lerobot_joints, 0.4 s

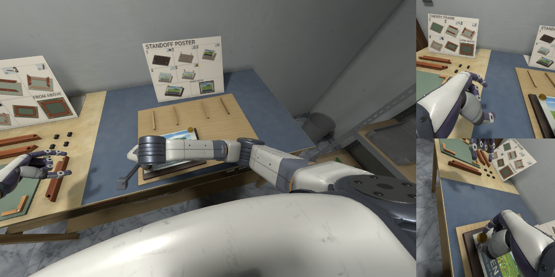R joints 44 3 -72 109 22 -86 40, 389 162 70, 0 1 -100, 70 71 0, 15, tips 16 25 125, 15 66 126, 7 44 69, -10 42 62, -22 41 56. L joints 29 111 -63 125 9 -5 136, 428 401 150, 28 -58 -77, -90 -44 0, 38, tips 11 -9 124, 21 -88 125, 5 -36 72, -9 -34 63, -20 -35 59. Torso joints 705. Base. Head -15 56. Camera 118 -18 584, 54 -14 -83, -26 -97 0
{"right_j1.pos": 44.0, "right_j2.pos": 2.5, "right_j3.pos": -72.2, "right_j4.pos": 109.5, "right_j5.pos": 22.5, "right_j6.pos": -86.1, "right_j7.pos": 39.9, "right_grip.pos": 16, "right_thumb_x.pos": 15.8, "right_thumb_y.pos": 24.8, "right_thumb_z.pos": 124.5, "right_index_x.pos": 15.5, "right_index_y.pos": 66.1, "right_index_z.pos": 126.2, "right_middle_x.pos": 6.7, "right_middle_y.pos": 44.3, "right_middle_z.pos": 69.3, "right_ring_x.pos": -9.8, "right_ring_y.pos": 42.0, "right_ring_z.pos": 61.9, "right_little_x.pos": -21.8, "right_little_y.pos": 41.0, "right_little_z.pos": 56.0, "left_j1.pos": 28.8, "left_j2.pos": 111.0, "left_j3.pos": -63.1, "left_j4.pos": 125.5, "left_j5.pos": 9.1, "left_j6.pos": -5.1, "left_j7.pos": 136.1, "left_grip.pos": 39, "left_thumb_x.pos": 11.2, "left_thumb_y.pos": -9.3, "left_thumb_z.pos": 124.0, "left_index_x.pos": 21.3, "left_index_y.pos": -88.0, "left_index_z.pos": 125.0, "left_middle_x.pos": 5.3, "left_middle_y.pos": -35.8, "left_middle_z.pos": 72.0, "left_ring_x.pos": -9.0, "left_ring_y.pos": -34.4, "left_ring_z.pos": 63.0, "left_little_x.pos": -20.3, "left_little_y.pos": -35.1, "left_little_z.pos": 58.7, "t1.pos": 705.1, "forward.pos": 0.0, "left.pos": 0.0, "turn_left.pos": 0.0, "pan.pos": -15.0, "tilt.pos": 56.1}

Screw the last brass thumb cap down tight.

{"right_j1.pos": 44.1, "right_j2.pos": 2.5, "right_j3.pos": -72.2, "right_j4.pos": 109.5, "right_j5.pos": 22.5, "right_j6.pos": -86.2, "right_j7.pos": 40.0, "right_grip.pos": 7, "right_thumb_x.pos": -0.6, "right_thumb_y.pos": 31.3, "right_thumb_z.pos": 123.6, "right_index_x.pos": 31.1, "right_index_y.pos": 59.6, "right_index_z.pos": 125.5, "right_middle_x.pos": 6.7, "right_middle_y.pos": 44.2, "right_middle_z.pos": 69.4, "right_ring_x.pos": -9.8, "right_ring_y.pos": 42.0, "right_ring_z.pos": 61.6, "right_little_x.pos": -21.4, "right_little_y.pos": 41.0, "right_little_z.pos": 55.3, "left_j1.pos": 28.8, "left_j2.pos": 111.0, "left_j3.pos": -63.1, "left_j4.pos": 125.5, "left_j5.pos": 9.1, "left_j6.pos": -5.1, "left_j7.pos": 136.1, "left_grip.pos": 39, "left_thumb_x.pos": 11.4, "left_thumb_y.pos": -9.3, "left_thumb_z.pos": 123.5, "left_index_x.pos": 21.7, "left_index_y.pos": -87.5, "left_index_z.pos": 125.4, "left_middle_x.pos": 5.4, "left_middle_y.pos": -35.6, "left_middle_z.pos": 72.4, "left_ring_x.pos": -9.1, "left_ring_y.pos": -33.9, "left_ring_z.pos": 63.8, "left_little_x.pos": -19.7, "left_little_y.pos": -35.2, "left_little_z.pos": 58.6, "t1.pos": 705.1, "forward.pos": 0.0, "left.pos": 0.2, "turn_left.pos": 0.0, "pan.pos": -15.0, "tilt.pos": 56.1}
